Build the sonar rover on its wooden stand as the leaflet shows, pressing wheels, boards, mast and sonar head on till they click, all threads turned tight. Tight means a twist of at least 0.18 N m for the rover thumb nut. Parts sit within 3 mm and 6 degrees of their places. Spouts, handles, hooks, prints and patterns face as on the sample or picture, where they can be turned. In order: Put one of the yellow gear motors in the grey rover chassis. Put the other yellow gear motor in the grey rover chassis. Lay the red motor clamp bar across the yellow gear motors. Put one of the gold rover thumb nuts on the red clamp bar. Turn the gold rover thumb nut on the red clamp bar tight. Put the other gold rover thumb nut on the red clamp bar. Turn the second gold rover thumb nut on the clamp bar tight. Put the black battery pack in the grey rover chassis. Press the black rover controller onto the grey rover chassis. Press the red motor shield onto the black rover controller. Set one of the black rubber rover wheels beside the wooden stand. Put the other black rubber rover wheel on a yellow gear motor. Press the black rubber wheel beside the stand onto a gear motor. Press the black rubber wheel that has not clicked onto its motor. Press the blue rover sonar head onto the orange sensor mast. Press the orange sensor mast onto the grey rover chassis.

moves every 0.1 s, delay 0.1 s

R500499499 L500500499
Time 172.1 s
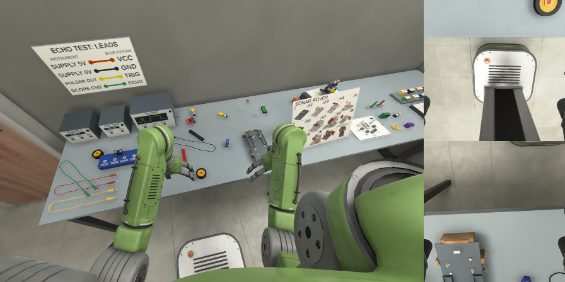C555 R558665325500600500402500480126t518426647i518574647m482574647r482426647e545628253 L462654314500600500598500520126t518574647i518426647m482426647r482574647e450615242 E488555

E509497
E528492
E546486
E549486
hold
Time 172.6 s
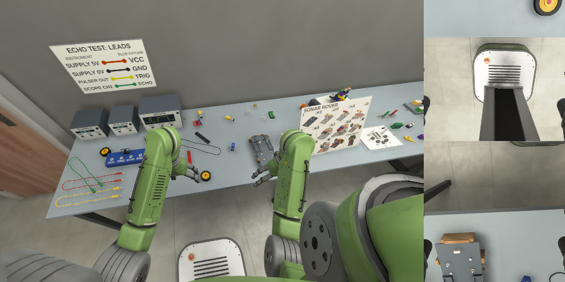C553 R568665317500600500400500491126t518426647i518574647m482574647r482426647e547628248 L472654317500600500600500509126t518574647i518426647m482426647r482574647e451615247 E495553

hold
hold
hold
hold
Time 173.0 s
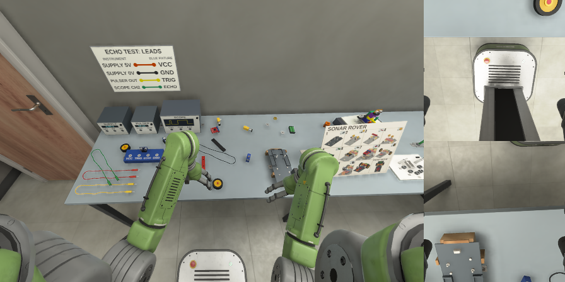C552 R575665311500600500400500500126t518426647i518574647m482574647r482426647e549629243 L479655319500600500600500500126t518574647i518426647m482426647r482574647e453616251 E500552

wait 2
R498501503500493500500t500504500i500496500m500496500r500504500 L499501503500492500500t500495500i500505500m500505500r500495500
R496503508500484500500t500510500i500490500m500490500r500510500 L498503507500483500500t500490500i500510500m500510500r500490500
R494505512500473500500t500512500i500489500m500489500r500511500e502496505 L498505510500473500500t500488500i500512500m500512500r500488500
R493505514500465500500t500510500i500489500m500489500r500511500e502493506 L498506512500465500500t500490500i500511500m500511500r500489500
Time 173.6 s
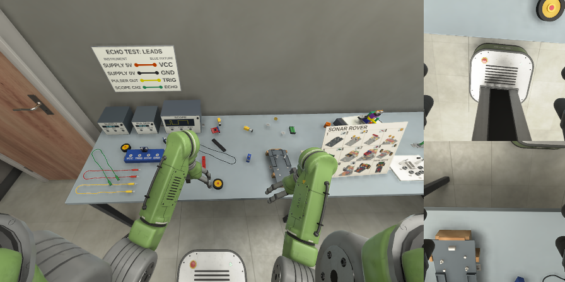C552 R574666313500600500401500485117t518433647i518566647m482566647r482434647e549628245 L479656321500600500599500516117t518566647i518434647m482434647r482566647e454617254 E500552

R492505514501460500500t500507500i500489500m500489500r500511500 L498505513501460500500t500493500i500511500m500511500r500489500e503507511
R493504513501459500500t500505500i500489500m500489500r500511500 L498505512501458500500t500495500i500511500m500511500r500489500e502504509
R494504511501459500500t500505500i500496500m500496500r500504500 L498505510500458500500t500495500i500511500m500511500r500489500e502501508
R494503510500459500500t500506500i500496500m500496500r500504500e501498503 L498505509500457500500t500494500i500511500m500511500r500489500e502500508
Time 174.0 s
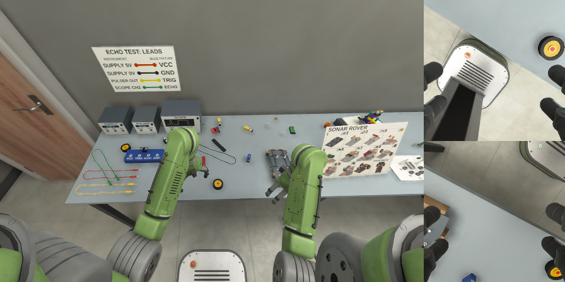C552 R571669318500600500425500434094t518443647i518553647m482553647r482447647e550626247 L478659326500600500575500567093t518557647i518447647m482447647r482553647e455620257 E500552

R494504510500459500500t500501500i500496500m500496500r500504500e502496507 L499504509501457500500t500493500i500511500m500511500r500489500
R494503511500458500500t500510501i500477499m500477499r500523499 L498504509501457500500t500492500i500511500m500511500r500489500
R495503511501459500500t500501500i500499500m500499500r500501500 L498504510500458500500t500491500i500512500m500512500r500488500
R495503511501459500500t500506500i500494500m500494500r500506500 L498504509500457500500t500491500i500512500m500512500r500488500
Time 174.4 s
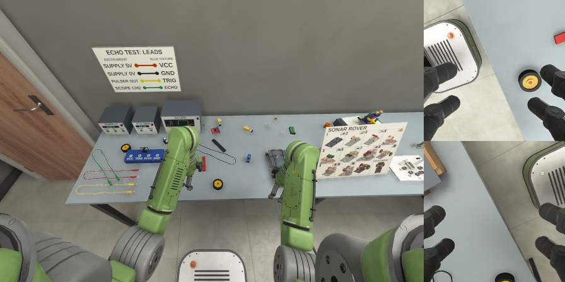C552 R569671323500600499474499403074t518451648i518541647m482541647r482459647e551624251 L478661331500600500523500597071t518548647i518460647m482460647r482540647e456623261 E500552

R494504510500459500500t500499499i500510500m500510500r500490500 L499504509500457500500t500491500i500506500m500506500r500494500
R494504511500458500500 L499504508500457500500t500490500i500506500m500506500r500494500
R494504511501458501500 L498504508500458500500t500488500
R494504512501459501500 L498504509500458500500t500496499i500508498m500508498r500492498
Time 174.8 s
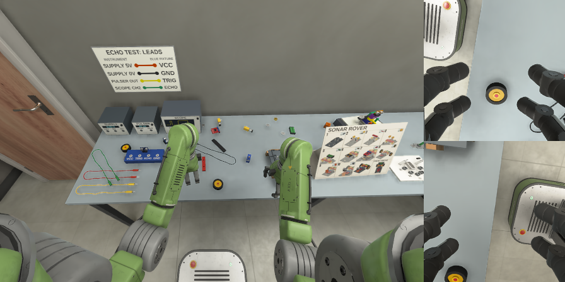C552 R567673328500600499532499405081t518451647i518548647m482548647r482452647e551623254 L477663334500600499463500593050t518536647i518470647m482470647r482530647e457627265 E500552

R493504513501460500500 L498504510500457500500t500486496i500523493m500523493r500477493
R493505513501463500500 L498505510501457500500t500498500i500501500m500501500r500499500
R494504511500471500500 L498505510501458500500t500489498i500509498m500509498r500491498
R495503509500480500500 L499505510500458500500t500503502i500488503m500488503r500512503
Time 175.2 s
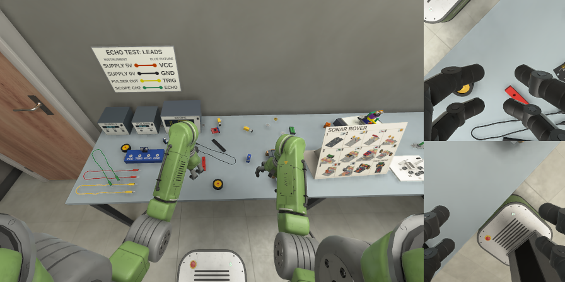C552 R564675334500600500577500436083t518451647i518550647m482550647r482450647e551621259 L477665339500600500417500556029t518526646i518481644m482481644r482519644e457631270 E500552

R497501505501489500500 L498505512500459500500
L498506512500462500500
L498505510500470500500
L498503507500479500500
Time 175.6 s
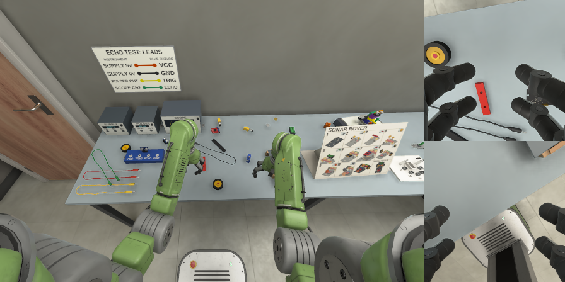C552 R563676336500600500585500448083t518451647i518550647m482550647r482450647e551621259 L476667343500600500400500509038t518527647i518473646m482473646r482527646e458633274 E500552

L499501504501489500500
hold
hold
L500499498500501500500
